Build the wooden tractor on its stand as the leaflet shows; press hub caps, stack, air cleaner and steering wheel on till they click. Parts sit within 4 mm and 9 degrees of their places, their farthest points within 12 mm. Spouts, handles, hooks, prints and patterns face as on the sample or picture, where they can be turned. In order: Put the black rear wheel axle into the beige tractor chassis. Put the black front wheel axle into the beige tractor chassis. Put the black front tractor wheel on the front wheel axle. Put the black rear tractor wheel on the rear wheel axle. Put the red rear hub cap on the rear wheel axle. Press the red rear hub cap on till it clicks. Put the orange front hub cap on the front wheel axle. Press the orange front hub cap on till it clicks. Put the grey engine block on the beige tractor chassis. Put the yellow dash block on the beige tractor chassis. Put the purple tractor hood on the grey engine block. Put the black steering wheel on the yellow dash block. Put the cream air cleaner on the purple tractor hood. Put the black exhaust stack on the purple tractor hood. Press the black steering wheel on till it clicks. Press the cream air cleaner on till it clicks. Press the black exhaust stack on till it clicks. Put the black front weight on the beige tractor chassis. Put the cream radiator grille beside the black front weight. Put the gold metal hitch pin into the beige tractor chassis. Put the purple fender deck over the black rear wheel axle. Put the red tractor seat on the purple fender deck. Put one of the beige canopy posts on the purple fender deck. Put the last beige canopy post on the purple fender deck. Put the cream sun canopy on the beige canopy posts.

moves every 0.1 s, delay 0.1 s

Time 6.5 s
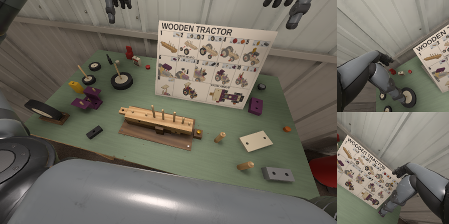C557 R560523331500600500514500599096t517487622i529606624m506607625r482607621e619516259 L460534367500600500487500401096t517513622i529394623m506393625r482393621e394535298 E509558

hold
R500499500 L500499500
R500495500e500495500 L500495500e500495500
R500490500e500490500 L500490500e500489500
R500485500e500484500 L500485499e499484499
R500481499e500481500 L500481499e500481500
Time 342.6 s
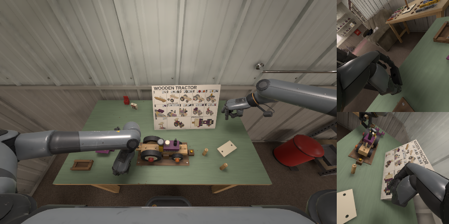C550 R580627349500600500406500533000t524544581i523547624m506544575r487540567e623540267 L447654291496600499536502593033t516489623i526423625m506456564r487458557e389572278 E500550

L542468498498497500500
L544471500499496499500
L546475502499494499500
L547479505499493498500
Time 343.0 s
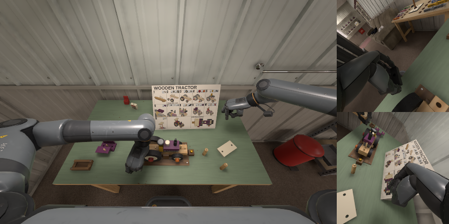C550 R580627349500600500406500533000t524544581i523547624m506544575r487540567e623540267 L466640291497600497531504595033t516489623i526423625m506455564r486457556e397572288 E500550

L549482507499492497500
L550483509499491497500
L551485509499490497500
L551485509500490497500
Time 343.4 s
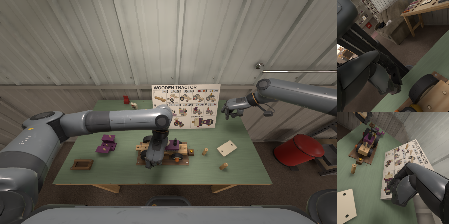C550 R580627349500600500406500533000t524544581i523547624m506544575r487540567e623540267 L487632294500600496519504598033t516489623i526423625m506455564r486457556e410575296 E500550

L551485509500490497500e535500515
L551485509500490497500
L549488510501491497500
L544493512501491498500
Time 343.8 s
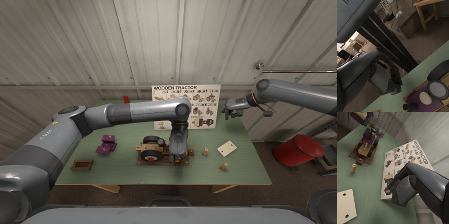C550 R580627349500600500406500533000t524544581i523547624m506544575r487540567e623540267 L512626299505600496503504600033t516489623i526423625m506455564r486457556e430576304 E500550

L536501514501492499500
L528510516501493500500
L518520519501494501500t505479498
L509529523501495503500
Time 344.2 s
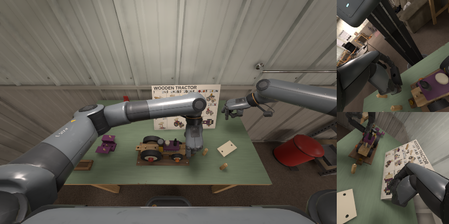C550 R580627349500600500406500533000t524544581i523547624m506544575r487540567e623540267 L524628305504600497494503600033t516489624i526423625m506455564r486457556e439576306 E500550

L501534524501496504500
L497535522501497504500
L496529517501498503500
L497519511501499502500
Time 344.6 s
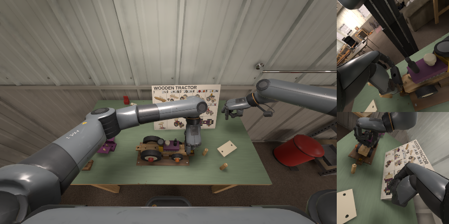C550 R580627349500600500406500533000t524544581i523547624m506544575r487540567e623540267 L524643315498600498488502599034t517489624i526424625m506455564r486457556e448580304 E500550

L498510506e504498501
L499504502501500501500
hold
hold
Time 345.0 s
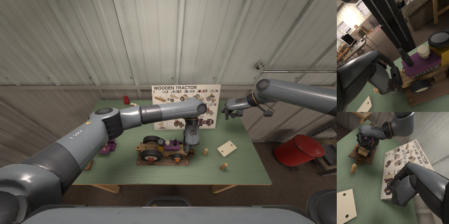C550 R580627349500600500406500533000t524544581i523547624m506544575r487540567e623540267 L523646317497600498487501599034t517489624i526424625m506455564r486457556e449579305 E500550

hold
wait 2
L499501499501500499500
L499503498501499498500
L499504497501499498500t502479497
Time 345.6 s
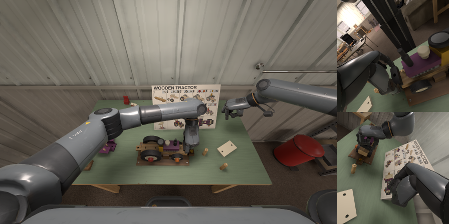C550 R580627349500600500406500533000t524544581i523547624m506544575r487540567e623540267 L523646317497600499487500599034t517489624i526424625m506455564r486457556e449579305 E500550

L500505497
L500507498
L500508499
L500507500
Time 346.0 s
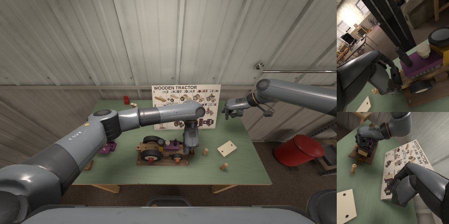C550 R580627349500600500406500533000t524544581i523547624m506544575r487540567e623540267 L523649316499600500487500599033t516489624i526424625m506455564r486457556e448581304 E500550

L500508500
L500509500
L500507500
L500505500
